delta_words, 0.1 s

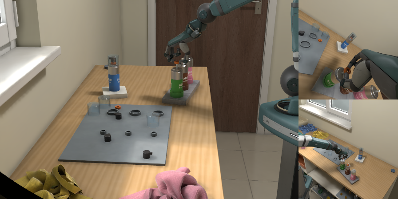R 106 455 1596, 0 100 0, -87 0 50, 9, tips 18 28 106, 18 60 108, 6 45 63. Base. Camera 1411, 0 35 94, 100 1 0

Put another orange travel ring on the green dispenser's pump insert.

R down 4 close 4t500502499i501494496m500500500 B500500500
